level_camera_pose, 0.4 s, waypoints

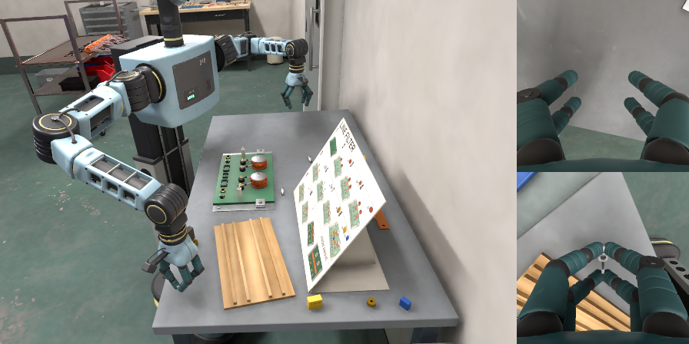R -212 655 595, 0 100 0, -85 0 53, 0, tips 19 -6 131, 19 8 132, -19 5 130, -19 -5 130. L 127 563 1439, 0 100 0, -95 0 -31, 56, tips 18 36 131, 19 -36 131, -19 -36 131, -19 35 131. Base. Camera 713, -3 53 85, 100 6 0
R447664399500600500415500553000t500500500i500500500m500500500r500500500 L532641610500600500405500469056t500500500i500500500m500500500r500500500 B500500500

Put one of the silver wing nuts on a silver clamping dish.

R456660423500600500407500464000t500511495i500482491m500488494r500512494 Li500499500
